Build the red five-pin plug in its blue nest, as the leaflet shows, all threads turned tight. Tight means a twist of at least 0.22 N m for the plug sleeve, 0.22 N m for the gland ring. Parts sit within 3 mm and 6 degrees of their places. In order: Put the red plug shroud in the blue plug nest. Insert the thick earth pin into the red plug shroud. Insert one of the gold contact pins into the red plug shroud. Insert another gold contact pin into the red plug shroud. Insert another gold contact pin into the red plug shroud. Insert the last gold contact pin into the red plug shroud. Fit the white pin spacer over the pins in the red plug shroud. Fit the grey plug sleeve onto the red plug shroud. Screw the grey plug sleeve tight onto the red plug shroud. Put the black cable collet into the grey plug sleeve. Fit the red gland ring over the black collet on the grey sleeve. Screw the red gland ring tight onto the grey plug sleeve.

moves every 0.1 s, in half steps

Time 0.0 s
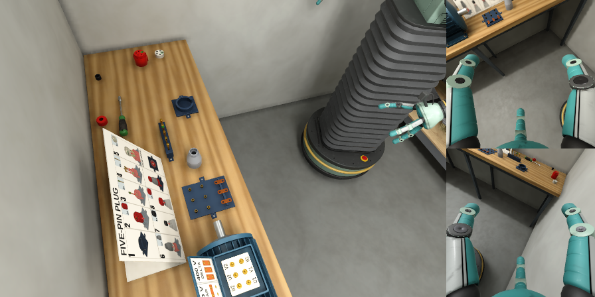C557 R635683614432548445450525583142t500418647i571541647m429541647e738681666 L659688401424564501480476595142t500582647i571459647m429459647e748595402

R501498501 L501498501
B502501500
B508504500
B516508500
B524512500
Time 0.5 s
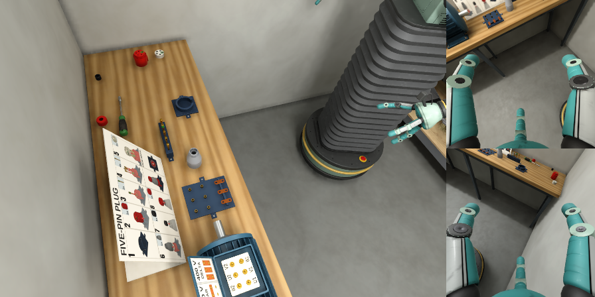C557 R633683613431547445450525583142t500418647i571541647m429541647e735681665 L656687400423564500480476595142t500582647i571459647m429459647e745595401

L493502496 B532515500
R493500496 B540519500
B547522500
B552525499
B557527499
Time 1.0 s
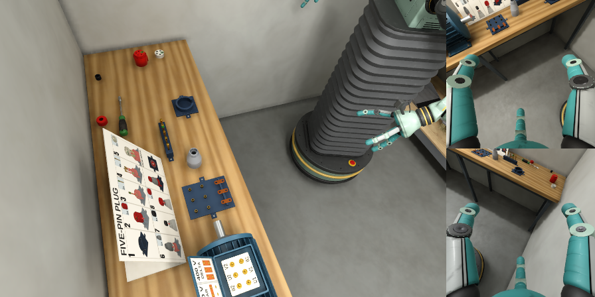C557 R610683603431548445450525583142t500418647i571541647m429541647e715681656 L632688390424564501480476595142t500582647i571459647m429459647e724595393

B561529499
B565531500
B567532500
B568532500
B567532500
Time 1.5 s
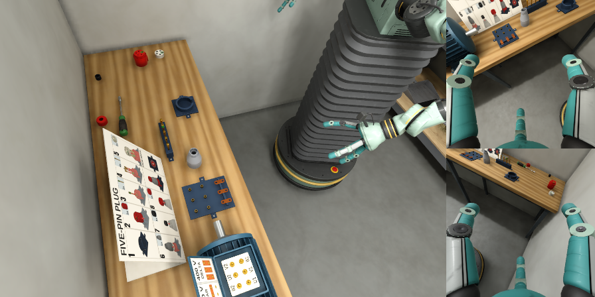C557 R576683589432548445450525583142t500418647i571541647m429541647e682681642 L599688376424565501480476595142t500582647i571459647m429459647e692595379

B566531499
B564531499
B561529499
B556527500
B551524500
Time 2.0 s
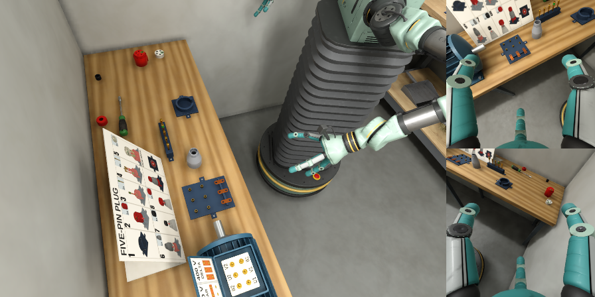C557 R545683576431548445451524583142t500418647i571541647m429541647e651681629 L567688363424565501481476595142t500582647i571459647m429459647e660595366

B545521500
B538518500
B531515500
B523511500
B515507500
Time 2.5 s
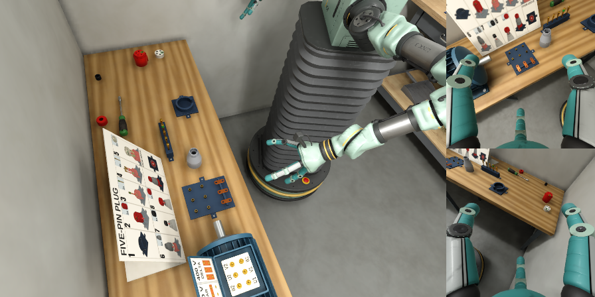C557 R528683569431548445451524583142t500418647i571541647m429541647e633681621 L550688356424565501481476595142t500582647i571459647m429459647e642595358

hold
B504501506
B507501515
B514502528
B520503540
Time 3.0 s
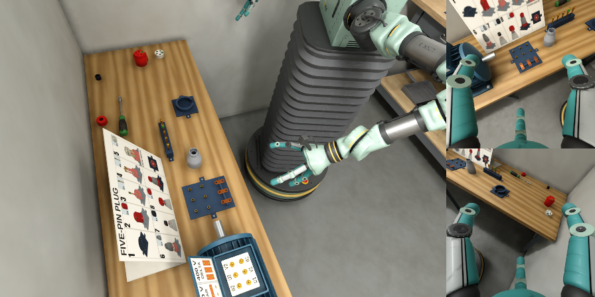C557 R522683564434547442446524581142t500418647i571541647m429541647e624681620 L555687352423564497476476594142t500582647i571459647m429459647e642595357

B525504551
B530506561
B534507569
B537507576
B539507581
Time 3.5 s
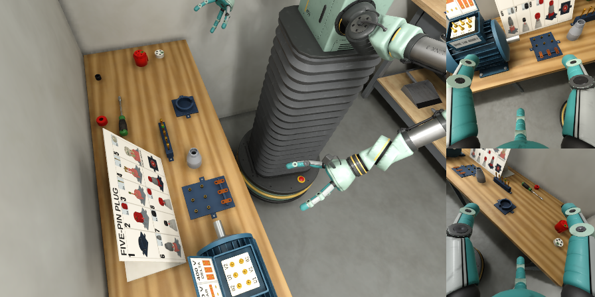C557 R492684534449548428430525567142t500418647i571541647m429541647e582681613 L572688335426565480455476586142t500582647i571459647m429459647e656595360

B541508584
B542509586
B542509586
B542508585
B540508581
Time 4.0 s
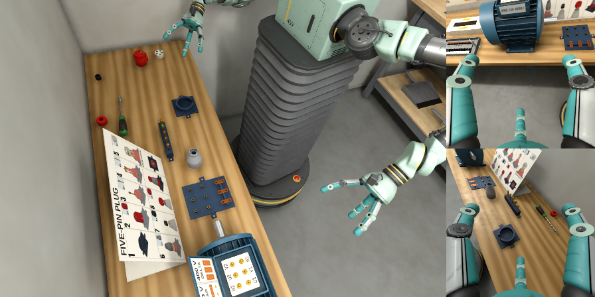C557 R466684487472548417413525543142t500418647i571541647m429541647e530681589 L601688320435565459432476569142t500582647i571459647m429459647e674595369

B537507576
B533507568
B529505560
B524504550
B519503539
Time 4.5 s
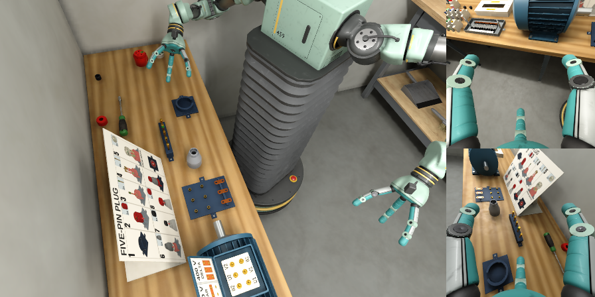C557 R458683449490548413406525524142t500418647i571541647m429541647e496681561 L624688315445565447419476553142t500582647i571459647m429459647e686595379

B514502527
B508501515
hold
hold
hold
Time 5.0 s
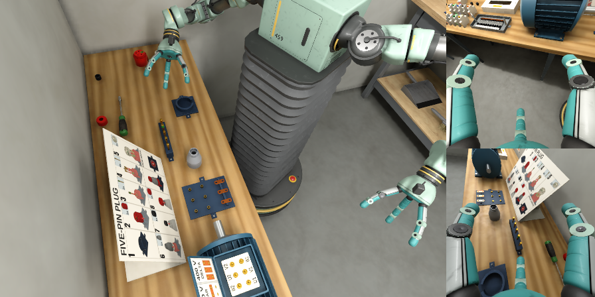C557 R457683443494548412405524520142t500418647i571541647m429541647e489681554 L628688315447564445417476550142t500582647i571459647m429459647e688595382

hold
hold
hold
R500502500 L500500500
R501508504e500510500 L501508504e500510500
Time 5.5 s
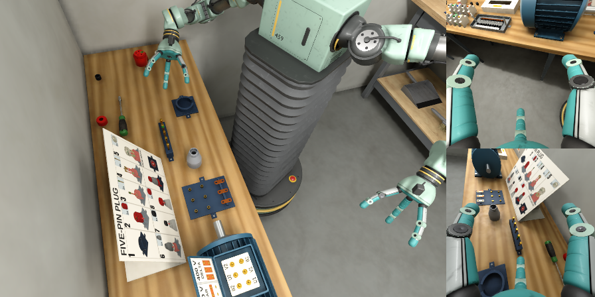C557 R457684443494548413405525520142t500418647i571541647m429541647e488681553 L628688314447565445417476550142t500582647i571459647m429459647e688595381

R503522506e500524500 L503520506e501524501
R501536504e499540501 L501536504e500542500
R501552501e500554500 L500550503e499554499
R500564500e504562499 L500562500e499562493
R501562501e504560499 L500562500e497562494
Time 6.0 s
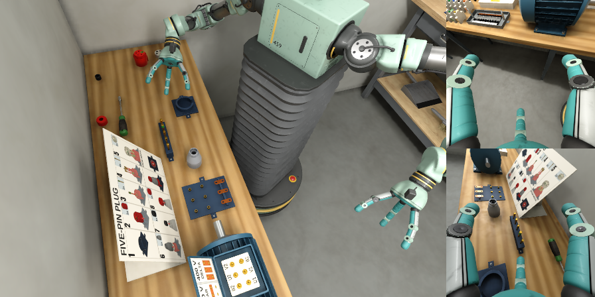C557 R457694443494548412405524520142t500418647i571541647m429541647e489689553 L628698315447565445417476550142t500582647i571459647m429459647e688603381

R500558503e503558500 L501558501e500558497
R501552504e500554500 L503552503e500554500
R500552503e499554499 L501550504e500554500
R500550503e497552500 L500548503e500552500
R500550503e497554500 L500550503e500552500
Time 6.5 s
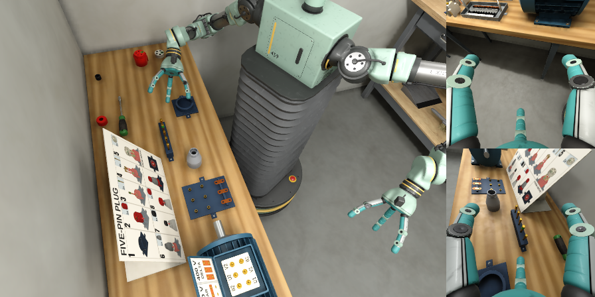C557 R457705443494548412405525520142t500418647i571541647m429541647e490700553 L628709315447564445417476550142t500582647i571459647m429459647e688615380

R501554501e499556499 L501554501e499556499
R501554501e500558500 L501554501e500556500
R501552501e499556499 L501552501e500556500
R500550503e499554499 L500550503e500554500
R500550503e497552500 L500548503e500552500
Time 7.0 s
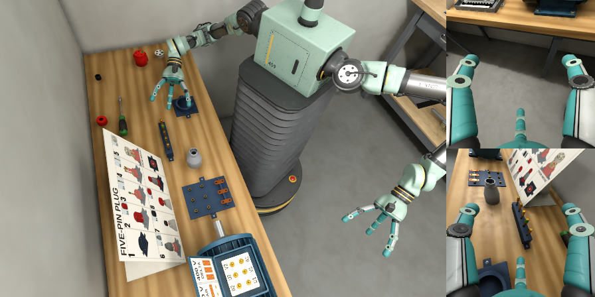C557 R457716443494548412405525520142t500418647i571541647m429541647e490712553 L628721315447565445417476550142t500582647i571459647m429459647e688627380

R500552503e500554500 L500550503e500554500
R500552503e500554500 L501550501e500554500
R501546501e497550500 L501546501e500550503
R501534501e492542500 L501534501e501542507
R501518501e492526500
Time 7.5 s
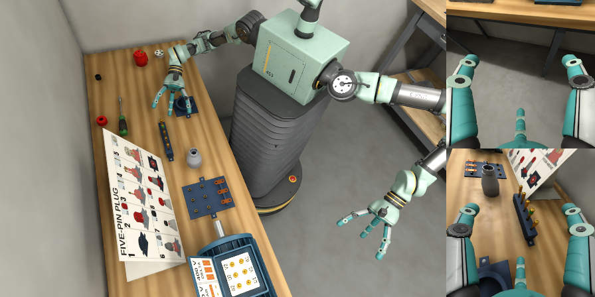C557 R457726443494548412405525520142t500418647i571541647m429541647e489722553 L628731315447565445417476550142t500582647i571459647m429459647e688637381

hold
L500498503
hold
hold
hold
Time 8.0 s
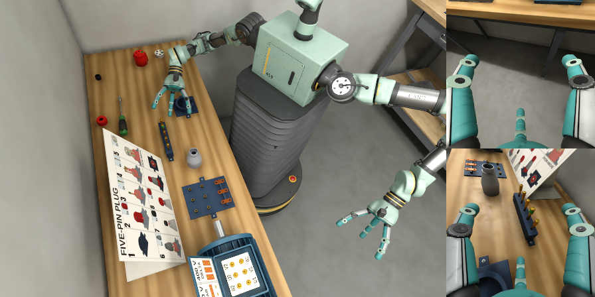C557 R457726443494548412405525520142t500418647i571541647m429541647e488724554 L628731315447565445417476550142t500582647i571459647m429459647e688638381

hold
R489500508508500511500t500507500i494497500m506497500
R476498515519502526500t500512500i490494500m510494500
R459494523532502542500t500511500i490494500m510494500
R450494529542502552500t500509499i491495499m509495499e448450501
R443492533547500557500t500506500i491495500m509495500
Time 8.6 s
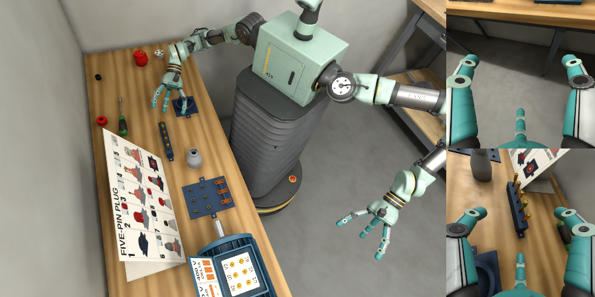C557 R451727446483558420403504523120t500432647i559534647m441534647e483718554 L628731315447565445417476550142t500582647i571459647m429459647e688638381

R440492536551500559500t500505500i490495500m510495500
R439492540554498559500t500505500i491495500m509495500 L501498501
R439492543557496556500t500507500i496498500m504498500e444436488
R436490548560494556500t500508500i497498500m503498500e449442482
R433490551564492555500t500500501i496497500m504497500e454450481
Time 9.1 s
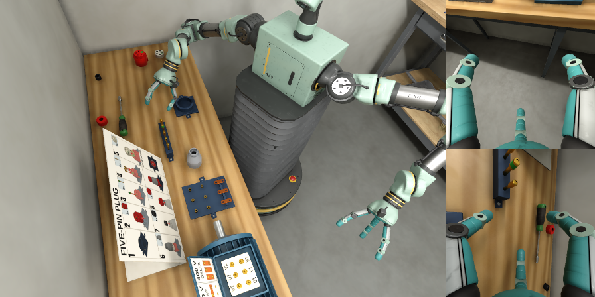C557 R438726454457572445411457513098t500442647i548528647m451528647e471705553 L628731315447565445417476550142t500582647i571459647m429459647e688638381

R431488558567488552500t500510500i480488498m520488498e461452482
R428486564570486549500t500503500i499500500m501500500
R424484574573482546500i501501500m499501500
R419482584574478542500t500499499i509505500m491505500
R419480595573472532500
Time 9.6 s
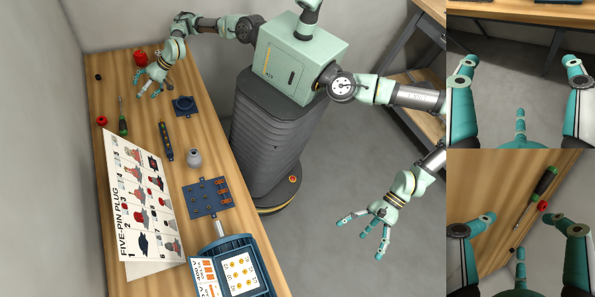C557 R422723468435572476432431475087t500446647i543525647m457525647e465695551 L628731315447565445417476550142t500582647i571459647m429459647e688638381

R421478605572468522500
R428478612568464510500
R432476616566462500500
R440476619562458487500
R447476624560456475500
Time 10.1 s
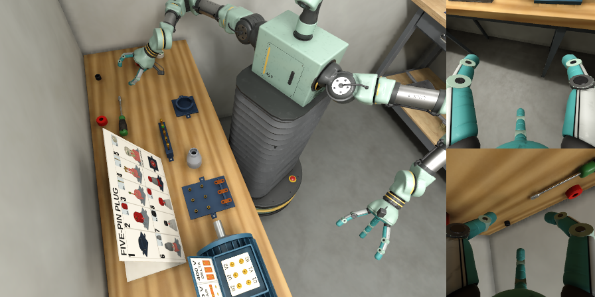C557 R407720491434575494450450429091t500446646i546527646m454527646e466667561 L628731315447565445417476550142t500582647i571459647m429459647e688638381

R456476629557454464500e527324502
R464478632552452456500e528374498
R473484630543450450500e523428500
R482492626532448447500
R494504620522448445500
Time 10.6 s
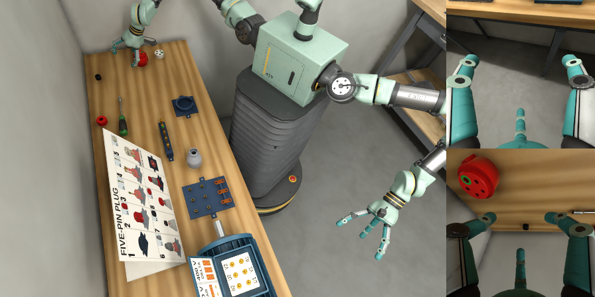C557 R400717518459591505470492405091t500446646i546527646m454527646e471641562 L628731315447565445417476550142t500582647i571459647m429459647e688639381

R502514612514448442500
R511522598507450446500
R516528582499454450500
R517528564496464462500
R516524546495474472500
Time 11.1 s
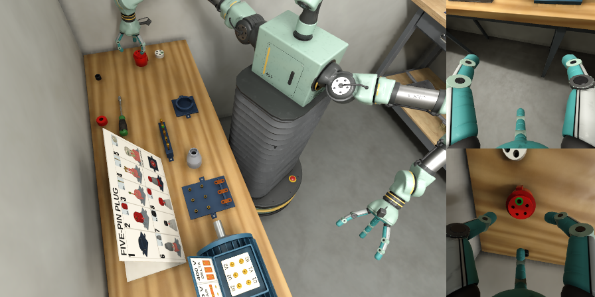C557 R402721537493600501503501400091t500446646i546527646m454527646e470648562 L628731315447565445417476550142t500582647i571459647m429459647e688639381

R511514526497484483500
R507506513
hold
hold
hold
hold
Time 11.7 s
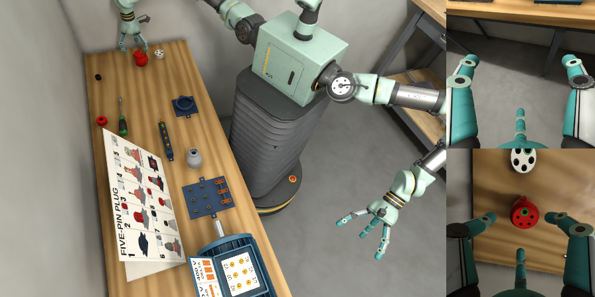C557 R403724540500600500510500400091t500446646i546527646m454527646e469652562 L628731315447565445417476550142t500582647i571459647m429459647e688639381

hold
R504496501
R504494501
hold
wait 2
R510510499t500505500i496498500m504498500
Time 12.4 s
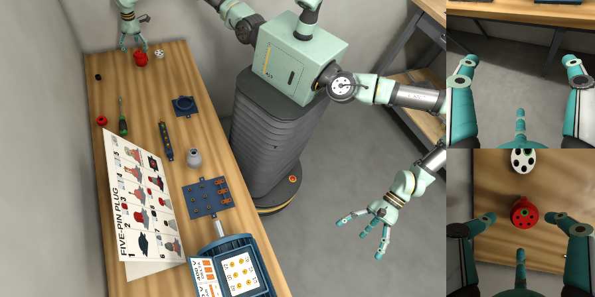C557 R403723541500600500510500400091t500446646i546527646m454527646e469651562 L628731315447565445417476550142t500582647i571459647m429459647e688639381

R517522497t500512500i490494500m510494500
R520536495501500501500t500510500i488493499m512493499
R516542496t500502500i498499500m502499500
R511546497t500504500i495497500m505497500
R506548500t500517497i481489495m519489495
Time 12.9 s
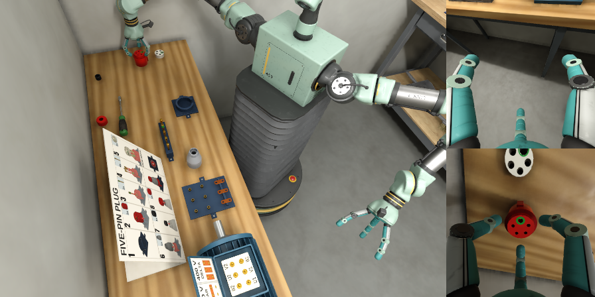C557 R406730540500600501509501400071t500456646i537522646m463522646e469651563 L628731315447565445417476550142t500582647i571459647m429459647e688639381

R504544501t500502500i499499500m501499500
R501538501
R503536503500500500500t500492502i508506503m491506503
R500536503t500495501i510506504
R499536504t500499501i511507506m499501501
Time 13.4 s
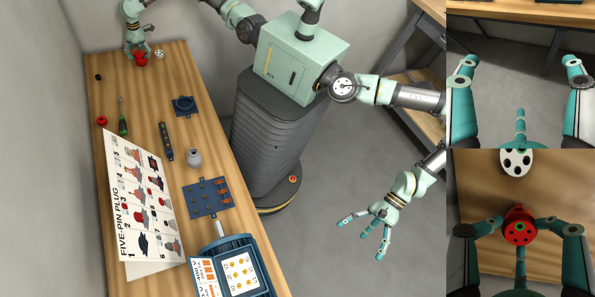C557 R407734539500600499509500400064t500457647i530517642m464521647e469654563 L629732314447564445417475550142t500582647i571459647m429459647e688639381

Rt500501500i511507507
Ri508506507
Ri501501503
Rt500503499i499499499m503498499
Rt500511498i487492496m513492496
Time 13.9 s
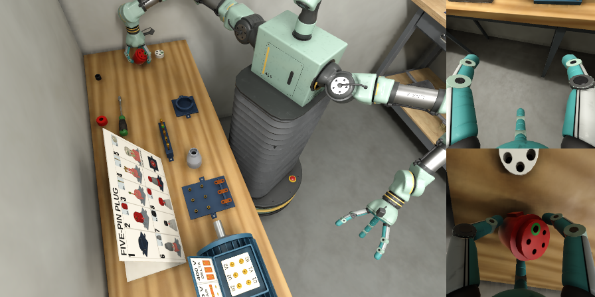C557 R406739540500600500509500400072t500458647i542525649m464521647e468656563 L627731315448565445417476550142t500582647i571459647m429459647e688639381

Rt500520494i475485491m524485491
R503492500t500522493i474485491m527483489
R503492500t500513497i491495498m516487495
Rt500507499i501501501m508490498
R503494500t500504499i504503501m504491498
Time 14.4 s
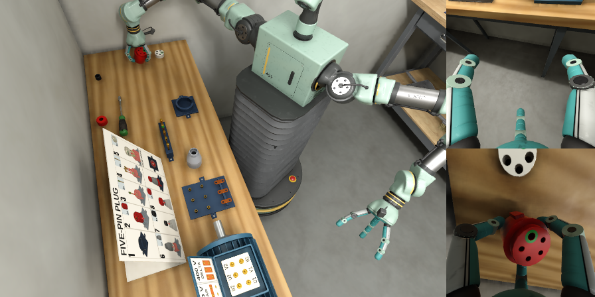C557 R406738540500600500509500400060t500462646i533519646m468521646e469655563 L628731315447565445417476550142t500582647i571459647m429459647e688639381

Rt500503499i505504501m501492499
Rt500502500i505504501m500494500
Rt500502500m500496500
Rt500502500i501500500m501498500
Rt500501500m501499500
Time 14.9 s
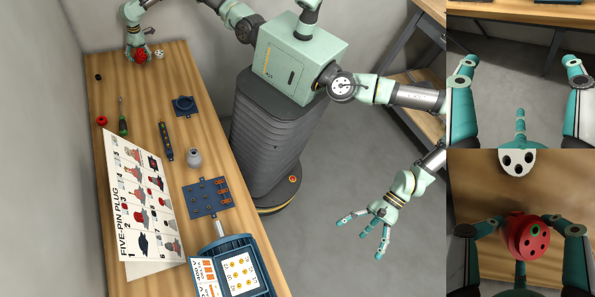C557 R406738540500600500509500400068t500459647i539523647m465519647e469655563 L628731315447565445417476550142t500582647i571459647m429459647e688639381

Rm501500500
Rt500499500i500501500m499500500
R499496501t500498500i502501500m498501500
R497498503t500497500i503502500m497501500
R493498504t500496500i502501500m496502500
